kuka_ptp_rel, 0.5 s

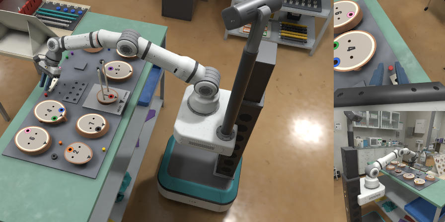R joints -3 61 49 40 59 -82, 841 166 80, 23 56 -79, 92 -38 0, 26. Torso joints 415. Base. Camera 4 1051 1293, 14 -59 -79, -96 -26 3

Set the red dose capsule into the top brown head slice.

PTP_REL {A1 -0.26, A2 1.31, A3 -1.60, A4 0.03, A5 0.32, A6 -0.10}
